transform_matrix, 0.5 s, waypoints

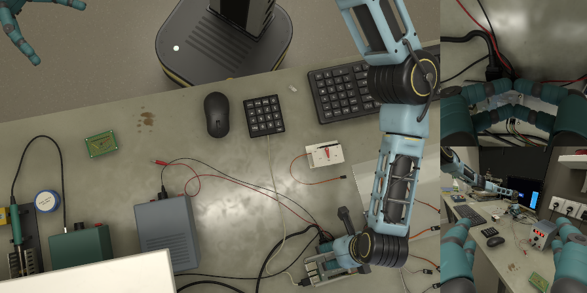R 412 -89 296, -2 100 -7, 99 3 15, 112, tips 19 -66 131, 19 66 131, -19 66 131, -19 -66 131. L 449 614 9, 19 -1 -98, -77 63 -15, 1, tips 19 8 109, 19 -9 110, -19 -6 108, -19 6 107. Camera 494 322 1003, -10 -7 -99, -56 83 0
right matrix: -0.149 0.989 -0.018 0.412 0.067 0.028 0.997 -0.089 0.987 0.147 -0.070 0.296; gripper: 0.112; thumb: 0.019 -0.066 0.131; index: 0.019 0.066 0.131; middle: -0.019 0.066 0.131; ring: -0.019 -0.066 0.131
left matrix: -0.616 -0.765 0.187 0.449 -0.780 0.626 -0.006 0.614 -0.112 -0.150 -0.982 0.009; gripper: 0.001; thumb: 0.019 0.008 0.109; index: 0.019 -0.009 0.110; middle: -0.019 -0.006 0.108; ring: -0.019 0.006 0.107

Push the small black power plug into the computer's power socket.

right matrix: -0.148 0.989 -0.018 0.412 0.066 0.028 0.997 -0.090 0.987 0.147 -0.070 0.295
left matrix: -0.616 -0.765 0.185 0.450 -0.780 0.626 -0.006 0.615 -0.112 -0.148 -0.983 -0.004; gripper: 0.000; thumb: 0.019 0.003 0.105; index: 0.019 0.001 0.102; middle: -0.019 0.000 0.104; ring: -0.019 -0.001 0.104
